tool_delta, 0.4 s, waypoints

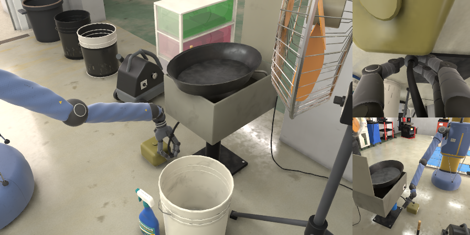R -55 1307 1391, 28 90 -32, 77 -1 64, 23, tips 0 -26 176, 15 22 178, -15 16 176. Camera 1388, -1 60 80, 100 2 0

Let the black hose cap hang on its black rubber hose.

R500500500500501501505t500497500i500504501m500503501
